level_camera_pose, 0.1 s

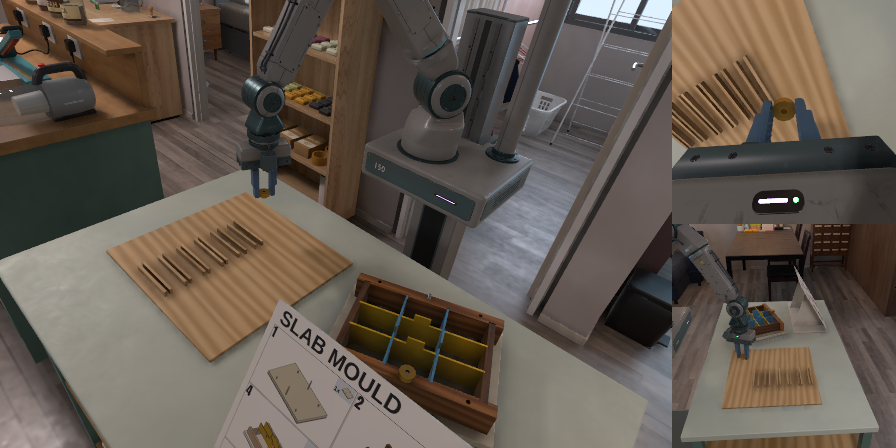R -119 527 833, 0 100 0, 91 0 42, 26. Base. Camera 1454, 5 59 81, 100 -9 0
R470632458500600500591500542026 B500500500

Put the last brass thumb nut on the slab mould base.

R483632449500600500570500571016
